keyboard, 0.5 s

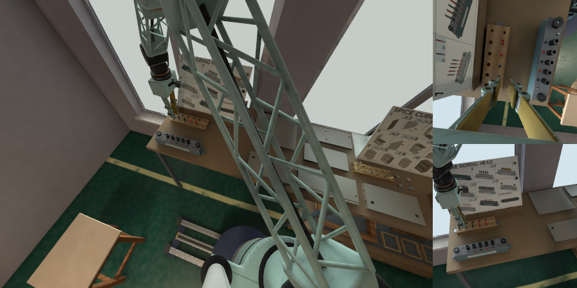R -249 667 653, 2 100 -2, -32 -2 -95, 24. Base. Camera 781, 0 84 55, 100 0 0

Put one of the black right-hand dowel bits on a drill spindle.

> a21 f10 w26
